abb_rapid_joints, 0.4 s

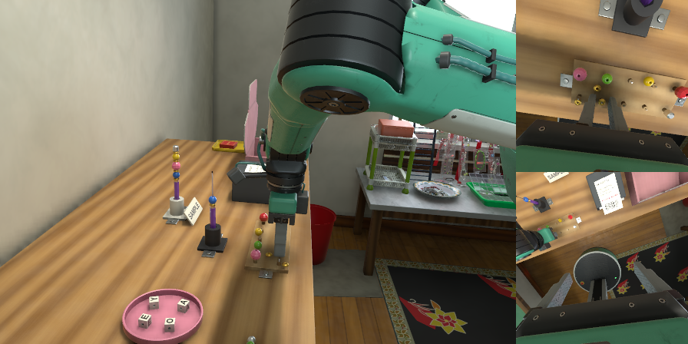R joints 124 39 -93 110 -59 98 -108, 480 -140 352, 0 0 -100, 0 -100 0, 110. L joints 106 24 -122 105 98 -62 85, 547 92 25, 0 0 -100, 18 -98 0, 22. Torso joints 521. Base. Camera 414 770 414, 25 -91 -33, -96 -28 5
T_ROB_R: MoveAbsJ [124.0,39.5,-93.2,110.0,-59.4,97.9,-108.0], vmax, fine, tool0;
T_ROB_R: g_MoveTo 110.0;
T_ROB_L: MoveAbsJ [105.6,23.9,-122.4,104.9,97.7,-61.8,85.3], vmax, fine, tool0;
T_ROB_L: g_MoveTo 22.5;
Set_torso [521.3];
Set_base [0.0,0.0,0.0];

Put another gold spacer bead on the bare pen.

T_ROB_L: MoveAbsJ [105.6,24.1,-122.4,104.9,97.9,-61.7,85.2], vmax, fine, tool0;
T_ROB_L: g_MoveTo 7.8;
Set_base [0.2,-0.1,0.0];
